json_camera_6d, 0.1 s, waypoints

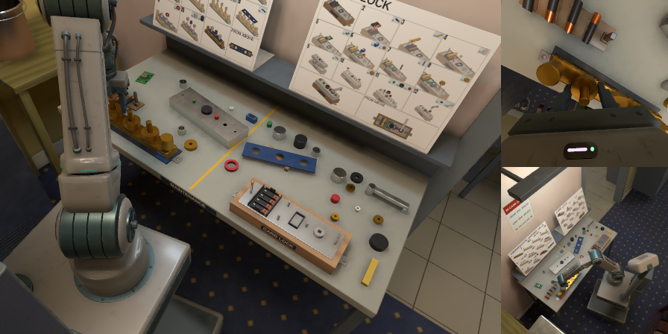R -416 -179 1019, -10 65 75, 99 4 10, 49. Base. Camera 745, 11 -66 -75
{"arm": {"position": [-0.416, -0.179, 1.019], "rotation": [-0.039, -0.755, 0.655, 0.994, 0.038, 0.103], "gripper": 0.049}, "base": [0.000, 0.000, 0.000]}

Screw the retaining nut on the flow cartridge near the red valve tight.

{"arm": {"position": [-0.415, -0.179, 1.019], "rotation": [0.628, -0.540, 0.560, 0.772, 0.525, -0.358], "gripper": 0.039}, "base": [0.000, 0.000, 0.001]}
